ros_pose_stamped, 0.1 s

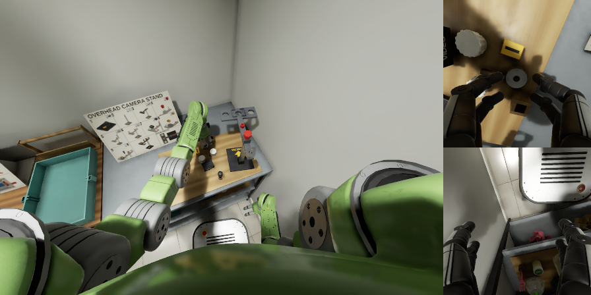R 216 -249 647, 0 0 -100, 0 100 0, 126, tips 18 -74 147, 18 74 147, -18 74 147, -18 -74 147. L 596 35 925, 0 0 -100, 87 48 0, 44, tips 18 30 146, 18 -30 147, -18 -30 147, -18 30 146. Base. Head -7 59. Camera 100 -9 1659, 51 -7 -86, -13 -99 0
right_pose: {position: {x: 0.2164, y: -0.2491, z: 0.6474}, orientation: {x: 0.000, y: -1.000, z: -0.001, w: 0.001}}
right_gripper: {position: 0.1261}
right_thumb: {thumb_x: 0.0184, thumb_y: -0.0739, thumb_z: 0.1467}
right_index: {index_x: 0.0184, index_y: 0.0737, index_z: 0.1467}
right_middle: {middle_x: -0.0184, middle_y: 0.0737, middle_z: 0.1467}
right_ring: {ring_x: -0.0184, ring_y: -0.0737, ring_z: 0.1467}
left_pose: {position: {x: 0.5960, y: 0.0345, z: 0.9248}, orientation: {x: -0.508, y: -0.862, z: 0.001, w: 0.001}}
left_gripper: {position: 0.0441}
left_thumb: {thumb_x: 0.0182, thumb_y: 0.0303, thumb_z: 0.1463}
left_index: {index_x: 0.0184, index_y: -0.0299, index_z: 0.1467}
left_middle: {middle_x: -0.0184, middle_y: -0.0297, middle_z: 0.1469}
left_ring: {ring_x: -0.0184, ring_y: 0.0298, ring_z: 0.1464}
base: {forward: 0.0000, left: 0.0000, turn_left: 0.000}
head: {pan: -0.127, tilt: 1.024}

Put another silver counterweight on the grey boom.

right_thumb: {thumb_x: 0.0184, thumb_y: -0.0738, thumb_z: 0.1467}
right_index: {index_x: 0.0184, index_y: 0.0736, index_z: 0.1467}
right_middle: {middle_x: -0.0184, middle_y: 0.0736, middle_z: 0.1467}
right_ring: {ring_x: -0.0184, ring_y: -0.0736, ring_z: 0.1467}
left_pose: {position: {x: 0.5961, y: 0.0341, z: 0.9000}, orientation: {x: -0.508, y: -0.862, z: 0.001, w: 0.000}}
left_gripper: {position: 0.0351}
left_thumb: {thumb_x: 0.0182, thumb_y: 0.0283, thumb_z: 0.1463}
left_index: {index_x: 0.0184, index_y: -0.0279, index_z: 0.1467}
left_middle: {middle_x: -0.0184, middle_y: -0.0277, middle_z: 0.1469}
left_ring: {ring_x: -0.0184, ring_y: 0.0278, ring_z: 0.1464}
base: {forward: 0.0001, left: -0.0001, turn_left: 0.000}
